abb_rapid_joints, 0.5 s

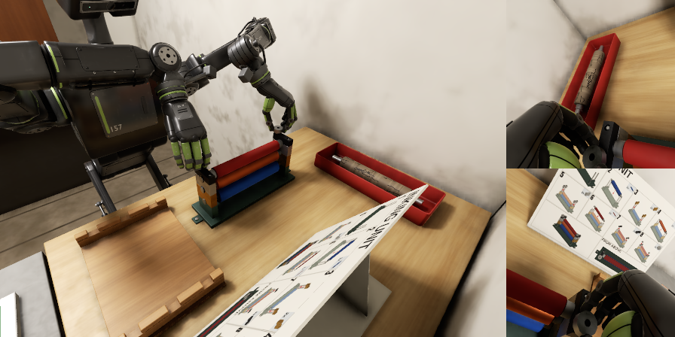R joints 121 10 -95 104 -96 91 -77, 427 36 984, 0 1 -100, 98 -17 0, 17, tips 11 34 122, 24 68 125, 4 64 124, -13 63 121, -28 65 109. L joints 142 57 -123 120 82 -93 96, 433 304 987, -1 0 -100, -74 -67 1, 20, tips 18 -32 123, 21 -67 125, 4 -67 125, -12 -63 122, -28 -65 110. Torso joints 284. Base. Camera 868 -193 1321, -59 55 -60, 67 75 3
T_ROB_R: MoveAbsJ [121.4,9.9,-95.4,104.5,-95.8,90.9,-76.8], vmax, fine, tool0;
T_ROB_R: g_MoveTo 17.2;
T_ROB_R: Set_thumb [11.5,33.6,122.3];
T_ROB_R: Set_index [24.1,67.5,124.9];
T_ROB_R: Set_middle [3.7,64.1,124.3];
T_ROB_R: Set_ring [-12.5,62.7,121.2];
T_ROB_R: Set_little [-27.8,64.8,109.3];
T_ROB_L: MoveAbsJ [141.9,56.8,-123.0,120.5,82.3,-93.1,96.5], vmax, fine, tool0;
T_ROB_L: g_MoveTo 19.8;
T_ROB_L: Set_thumb [17.9,-32.1,123.4];
T_ROB_L: Set_index [20.6,-67.0,124.9];
T_ROB_L: Set_middle [3.8,-66.7,124.7];
T_ROB_L: Set_ring [-12.4,-63.0,121.8];
T_ROB_L: Set_little [-27.7,-64.8,109.6];
Set_torso [284.2];
Set_base [0.0,0.0,0.0];

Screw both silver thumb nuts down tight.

T_ROB_R: MoveAbsJ [121.8,-8.1,-102.2,76.4,-75.2,114.4,-34.6], vmax, fine, tool0;
T_ROB_R: g_MoveTo 4.7;
T_ROB_R: Set_thumb [18.3,41.0,120.5];
T_ROB_R: Set_index [21.0,61.4,123.2];
T_ROB_R: Set_middle [4.0,62.4,123.6];
T_ROB_R: Set_ring [-12.5,62.2,121.2];
T_ROB_R: Set_little [-27.8,64.3,109.3];
T_ROB_L: MoveAbsJ [139.9,75.2,-117.6,116.8,95.4,-69.7,24.1], vmax, fine, tool0;
T_ROB_L: g_MoveTo 5.9;
T_ROB_L: Set_thumb [14.5,-44.0,120.5];
T_ROB_L: Set_index [20.5,-58.0,123.3];
T_ROB_L: Set_middle [3.8,-62.9,124.1];
T_ROB_L: Set_ring [-12.4,-60.8,121.8];
T_ROB_L: Set_little [-27.7,-62.6,109.6];
Set_base [0.1,0.1,0.0];
